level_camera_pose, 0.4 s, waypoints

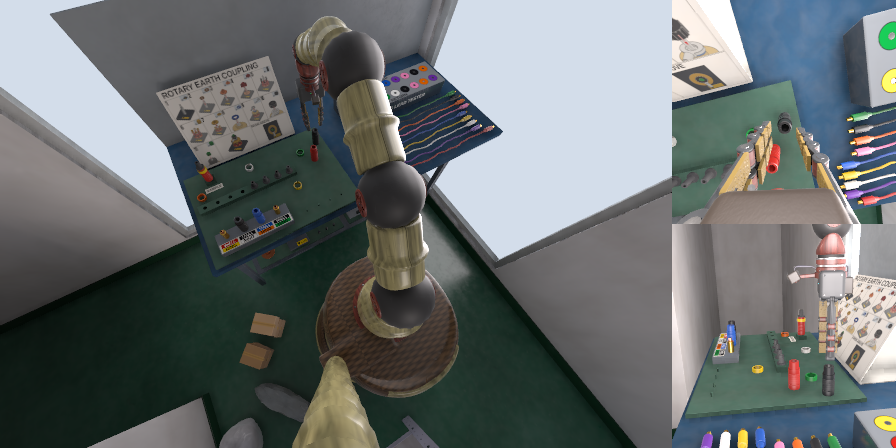R -86 746 782, 0 100 1, 95 0 31, 40. Camera 1737, 0 91 41, 100 0 0
R478686446500600501595500531040

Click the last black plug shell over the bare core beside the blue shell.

R479697446500600500595500531040
